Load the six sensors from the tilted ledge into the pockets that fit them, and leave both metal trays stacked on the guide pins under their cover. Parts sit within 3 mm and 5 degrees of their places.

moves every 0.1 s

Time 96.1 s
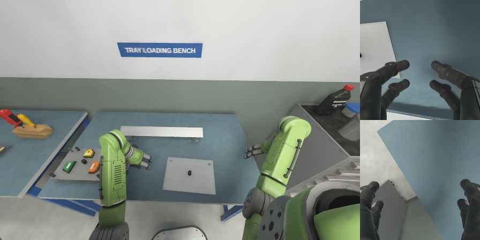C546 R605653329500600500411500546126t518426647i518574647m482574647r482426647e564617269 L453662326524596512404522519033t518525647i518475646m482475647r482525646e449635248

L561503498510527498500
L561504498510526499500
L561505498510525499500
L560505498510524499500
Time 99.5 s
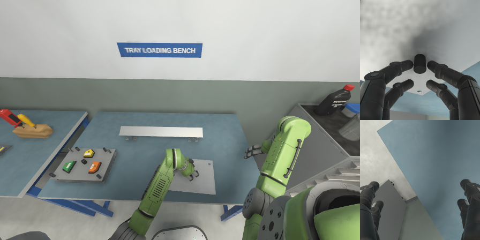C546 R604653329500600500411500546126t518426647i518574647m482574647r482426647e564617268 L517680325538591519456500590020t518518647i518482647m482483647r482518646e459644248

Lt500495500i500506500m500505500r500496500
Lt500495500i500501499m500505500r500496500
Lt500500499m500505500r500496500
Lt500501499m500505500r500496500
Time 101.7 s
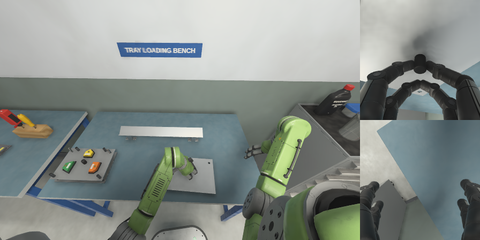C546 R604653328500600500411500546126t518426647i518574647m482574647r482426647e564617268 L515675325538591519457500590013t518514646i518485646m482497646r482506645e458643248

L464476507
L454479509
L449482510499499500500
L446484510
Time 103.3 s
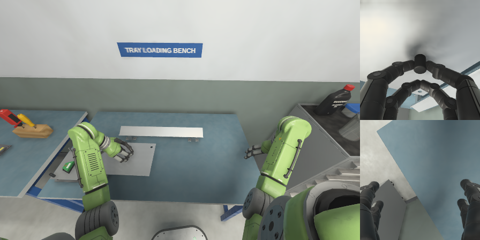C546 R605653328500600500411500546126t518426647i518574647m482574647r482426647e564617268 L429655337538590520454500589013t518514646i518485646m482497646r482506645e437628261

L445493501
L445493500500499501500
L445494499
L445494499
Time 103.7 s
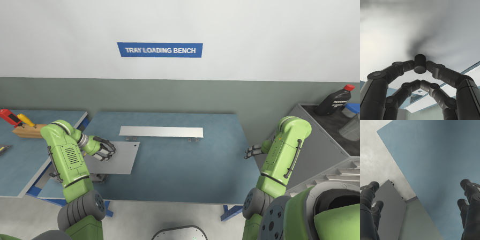C546 R605653328500600500411500546126t518426647i518574647m482574647r482426647e565617268 L406653337538590520453501588013t518514646i518485646m482497646r482506645e426620266

L445495498501499501500
L445496498
L448499497500499501500
L451500496500499501500
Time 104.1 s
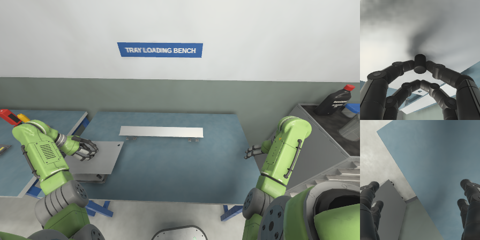C546 R605653328500600500411500546126t518426647i518574647m482574647r482426647e565617268 L383652336538590520452501588013t518514646i518485646m482497646r482506645e413613271

L459502496
L468504496
L480507497
L489507498
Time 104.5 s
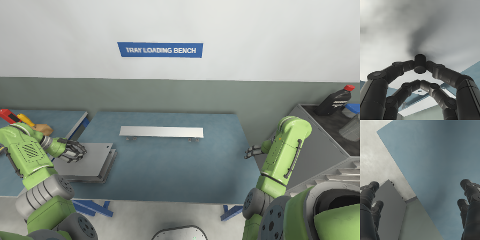C546 R605653328500600500411500546126t518426647i518574647m482574647r482426647e565617268 L368655335539590520452501588013t518514646i518485646m482497646r482506645e404609273

L496504499
hold
L501497499500499501500
L501498499500499501500
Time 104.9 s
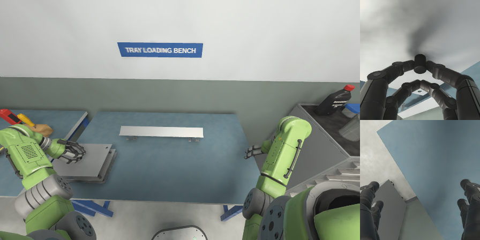C546 R605653328500600500411500546126t518426647i518574647m482574647r482426647e565617268 L367657335538590521451500587013t518514646i518485646m482497646r482506645e403609273

L501498499
hold
hold
hold
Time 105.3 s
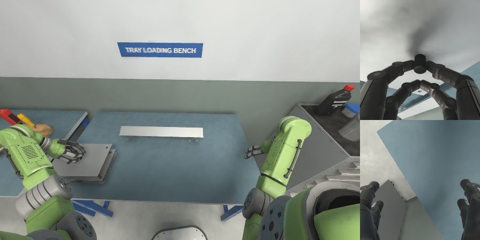C546 R605653328500600500411500546126t518426647i518574647m482574647r482426647e565617268 L367657335537590521451500587013t518514646i518485646m482497646r482506645e403610273

L502497499
L503496498
hold
hold
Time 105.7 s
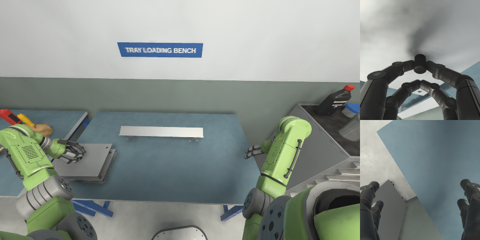C546 R605653328500600500411500546126t518426647i518574647m482574647r482426647e565617268 L367656335537590521451500587013t518514646i518485646m482497646r482506645e403610273

L501498499
hold
L501499499
L501500498500501501500
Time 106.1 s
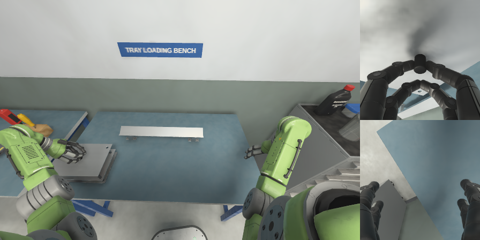C546 R605653328500600500411500546126t518426647i518574647m482574647r482426647e565617268 L367657335537590521451500587013t518514646i518485646m482497646r482506645e403610273

L501501498500502501500
L501501498
L501501499
L501500499
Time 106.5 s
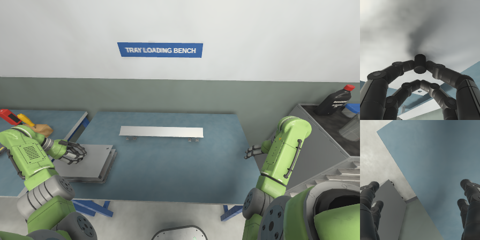C546 R605653328500600500411500546126t518426647i518574647m482574647r482426647e565617268 L367658335537591520453500588013t518514646i518485646m482497646r482506645e403610273

L501500499500500501500
L501501498
L501501498
L500501499
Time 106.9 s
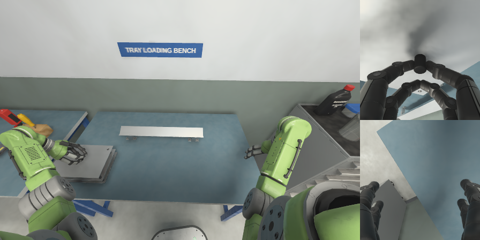C546 R605653328500600500411500546126t518426647i518574647m482574647r482426647e565617268 L367660335537591520453499588013t518514646i518485646m482497646r482506645e404611273

L500501499
L501501499
L501501499
L501501499
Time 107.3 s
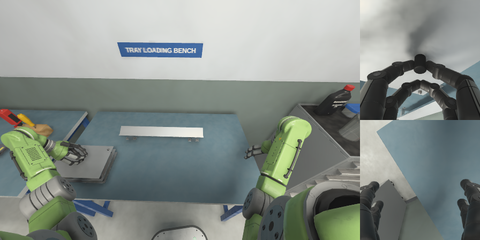C546 R605653328500600500411500546126t518426647i518574647m482574647r482426647e565617268 L367661335537591520453500588013t518514646i518485646m482497646r482506645e404612273

L501500499
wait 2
L501500499t500485494i500522490m500522488r500479489
Lt500499500i500501500m500501500r500499500
Lt500501500i500499500m500499500r500501500
Lt500501500i500499500m500499500r500501500
Lt500502499i500499499m500499499r500501499
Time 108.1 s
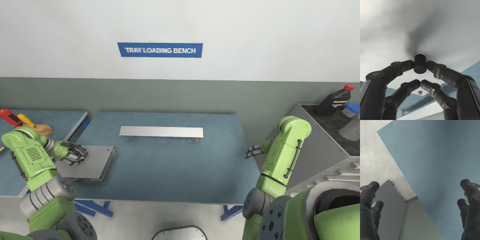C546 R605653328500600500411500546126t518426647i518574647m482574647r482426647e565617268 L367661335536591520453499588017t518516646i518483647m482494647r482508646e403612273

Lt500502499i500498499m500498499r500502499
Lt500507500i500494500m500490500r500510500
Li500494501m500486501r500511501
Lt500504501i500497501m500488501r500510501
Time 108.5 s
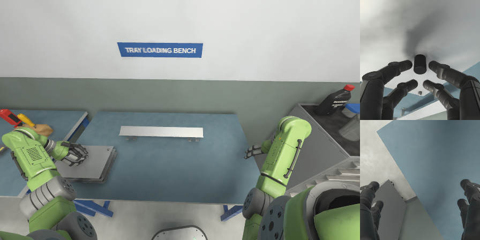C546 R605653328500600500411500546126t518426647i518574647m482574647r482426647e565617268 L367662335536591520453499588027t518522646i518478646m482487647r482515646e404612273

Lt500499501i500501500m500493500
L501495499t500504501i500496500m500491500r500508500
L501489499t500507500i500492500m500489500r500510500
L503481499m500491500
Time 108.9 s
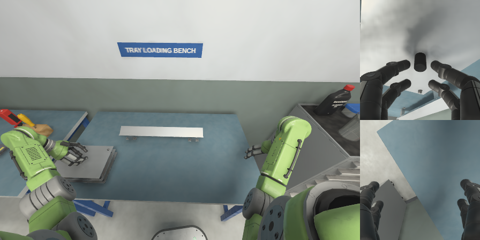C546 R605653328500600500411500546126t518426647i518574647m482574647r482426647e565617268 L367660335536591520453499588032t518524647i518476647m482477647r482523647e404611273

L507473498
L515470498
L525471499
L530476499
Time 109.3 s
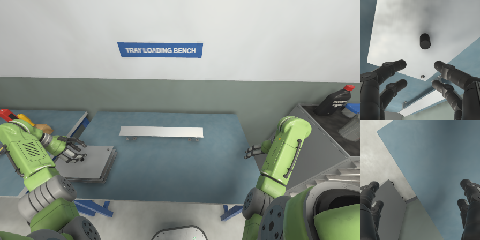C546 R605653328500600500411500546126t518426647i518574647m482574647r482426647e565617268 L373648335536591521452499588044t518530646i518470647m482470647r482530647e407608272

L529481499
L525485499
L520490499
L512494499
